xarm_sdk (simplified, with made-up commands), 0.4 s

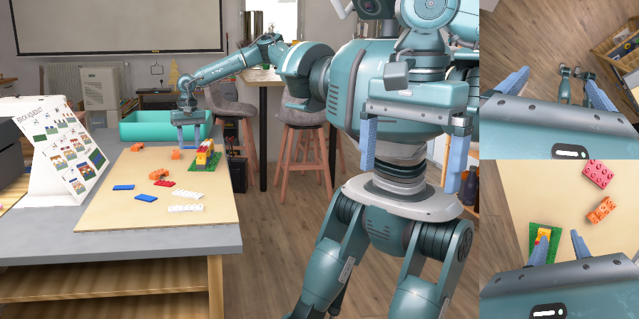R 131 -667 110, 0 -1 -100, 94 -34 1, 44. L 402 273 302, 1 -1 -100, 0 -100 1, 110. Base. Camera 921 552 487, -61 -74 -29, -77 64 -2
right.set_servo_cartesian([130.5, -667.2, 109.5, 179.7, 0.4, 69.9])
right.set_gripper_position(339)
left.set_servo_cartesian([401.6, 272.5, 302.2, 179.6, -0.3, 0.0])
left.set_gripper_position(850)
base.move(0.0, 0.0, 0.0)

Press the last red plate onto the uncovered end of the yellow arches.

right.set_servo_cartesian([181.9, -649.7, 96.7, 179.8, 0.3, 88.1])
left.set_servo_cartesian([401.6, 272.5, 302.2, 179.6, -0.4, 0.0])
